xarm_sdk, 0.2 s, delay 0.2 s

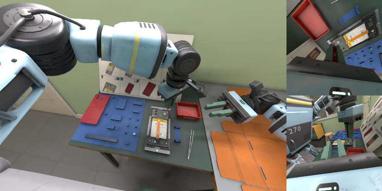R 477 -191 111, -32 95 0, 95 32 0, 20. L 510 -52 75, 0 0 -100, -68 73 0, 10. Base. Head 9 49. Camera 222 12 443, 65 10 -75, 15 -99 0
right.set_servo_cartesian([476.9, -191.2, 111.2, -125.1, -89.9, 54.0])
right.set_gripper_position(152)
left.set_servo_cartesian([510.3, -52.2, 75.0, -179.9, -0.1, -137.1])
left.set_gripper_position(77)
base.move(0.0, 0.0, 0.0)
head.move(8.7, 48.6)

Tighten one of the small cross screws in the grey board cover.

right.set_servo_cartesian([477.2, -191.2, 111.2, -23.3, -89.9, -47.9])
left.set_servo_cartesian([510.5, -52.3, 67.2, -179.9, -0.1, -139.7])
left.set_gripper_position(0)
base.move(-0.1, 0.0, 0.0)
